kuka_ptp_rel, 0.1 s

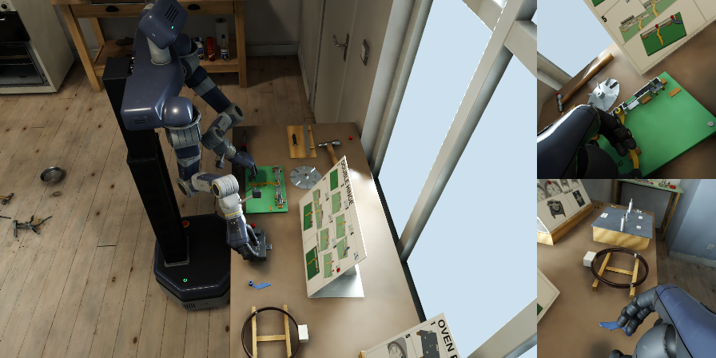R joints 80 -5 -25 128 -14 -81 54, 271 -500 975, 43 -9 -90, -25 -97 -2, 27, tips 16 25 124, 24 67 125, 7 67 125, -10 40 66, -22 39 59. L joints -23 36 -72 100 -3 -111 86, 277 -132 933, 0 0 -100, -100 9 0, 22, tips 15 -28 124, 23 -66 125, 7 -65 125, -10 -40 66, -21 -39 59. Torso joints 652. Base. Camera 218 -1193 2077, 10 67 -74, 99 -14 0

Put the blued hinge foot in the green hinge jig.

R: PTP_REL {A1 -0.93, A2 1.80, A3 -0.83, A4 -1.45, A5 -3.11, A6 -2.94, A7 4.25}
R: GRIP(26.8)
